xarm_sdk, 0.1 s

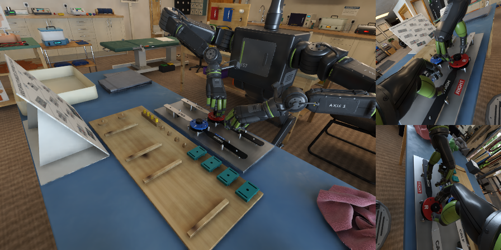R 352 28 65, 1 0 -100, 54 84 0, 33, tips 15 23 124, 24 70 125, 7 72 125, -10 40 66, -21 39 60. L 367 132 49, 1 -35 -94, -71 66 -25, 23, tips 15 -28 124, 24 -67 125, 6 -67 125, -10 -40 66, -21 -39 60. Base. Camera 906 457 440, -57 -62 -55, -76 65 4
right.set_servo_cartesian([352.0, 27.7, 64.6, 180.0, 0.4, 147.1])
right.set_gripper_position(294)
right.move_thumb(14.5, 22.9, 123.8)
right.move_index(23.9, 70.5, 125.1)
right.move_middle(6.7, 71.5, 124.8)
right.move_ring(-9.8, 39.8, 65.8)
right.move_little(-21.2, 39.0, 59.6)
left.set_servo_cartesian([367.5, 131.5, 49.1, -165.1, -13.9, -136.5])
left.set_gripper_position(205)
left.move_thumb(14.9, -28.4, 124.0)
left.move_index(23.6, -66.6, 125.4)
left.move_middle(6.0, -66.5, 125.4)
left.move_ring(-9.8, -40.2, 66.1)
left.move_little(-21.2, -39.1, 59.7)
base.move(0.0, 0.0, 0.0)

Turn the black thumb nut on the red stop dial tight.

right.set_servo_cartesian([352.2, 28.1, 63.0, 180.0, 0.3, 147.1])
right.set_gripper_position(292)
right.move_thumb(14.4, 22.5, 123.8)
right.move_index(24.2, 70.5, 125.1)
right.move_middle(6.7, 71.4, 124.8)
right.move_ring(-9.9, 39.8, 65.8)
right.move_little(-21.0, 39.1, 59.6)
left.set_servo_cartesian([366.1, 133.6, 37.4, -165.6, -14.0, -136.3])
left.set_gripper_position(386)
left.move_thumb(10.0, -7.3, 125.7)
left.move_index(23.8, -66.5, 124.6)
left.move_middle(6.0, -66.9, 124.9)
left.move_ring(-9.9, -39.5, 66.0)
left.move_little(-20.6, -39.1, 59.3)
